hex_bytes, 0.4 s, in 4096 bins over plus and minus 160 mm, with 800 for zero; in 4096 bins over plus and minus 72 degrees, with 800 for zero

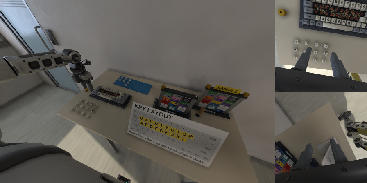R 443 294 40, 0 100 0, -64 0 -77, 44. L -316 401 433, 0 100 0, 89 0 -45, 47. Base. Head 19 45. Camera 554, 0 71 71, 100 0 0

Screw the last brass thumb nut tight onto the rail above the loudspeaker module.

8008008008008008009A06763E78DA7F980445692A800800800800800
